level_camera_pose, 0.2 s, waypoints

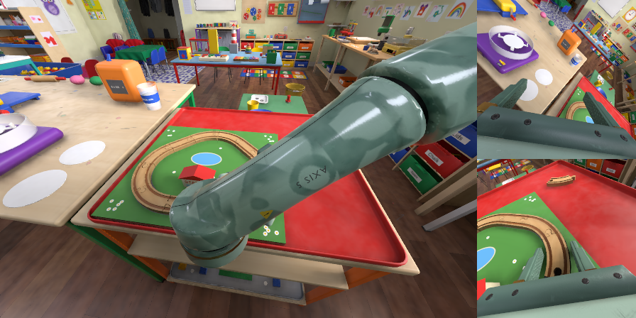R 55 297 227, 40 61 68, 87 -1 -50, 53. L -440 45 148, -16 50 85, 88 -32 35, 110. Base. Head 7 43. Camera 1070, 0 68 73, 100 0 0
R514574307540561568587499450053 L390511287484550585588468535110 B500500500 E500500

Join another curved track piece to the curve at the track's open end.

R514574307540561568587499451053
